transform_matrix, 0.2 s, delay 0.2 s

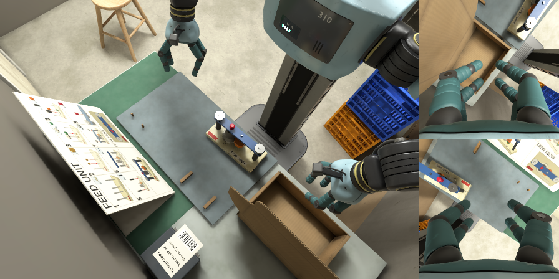R 390 -185 242, 29 22 -93, 59 -81 0, 61, tips 19 -39 131, 19 39 131, -19 38 131, -19 -38 131. L 396 291 248, 13 -20 -97, -82 -57 1, 21, tips 19 18 131, 19 -19 131, -19 -18 131, -19 18 131. Base. Camera 673 217 847, -28 -28 -92, -73 69 1
right matrix: 0.756 0.586 0.291 0.390 0.545 -0.811 0.215 -0.185 0.362 -0.004 -0.932 0.242; gripper: 0.061; thumb: 0.019 -0.039 0.131; index: 0.019 0.039 0.131; middle: -0.019 0.038 0.131; ring: -0.019 -0.038 0.131
left matrix: 0.558 -0.819 0.135 0.396 -0.793 -0.574 -0.203 0.291 0.244 0.007 -0.970 0.248; gripper: 0.021; thumb: 0.019 0.018 0.131; index: 0.019 -0.019 0.131; middle: -0.019 -0.018 0.131; ring: -0.019 0.018 0.131
base: 0.000 0.000 0.000

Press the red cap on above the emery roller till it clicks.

right matrix: 0.640 0.723 0.260 0.393 0.671 -0.691 0.269 -0.240 0.374 0.003 -0.927 0.246; thumb: 0.019 -0.038 0.131
left matrix: 0.559 -0.818 0.134 0.396 -0.793 -0.575 -0.202 0.291 0.243 0.006 -0.970 0.248; index: 0.019 -0.018 0.131; middle: -0.019 -0.019 0.131
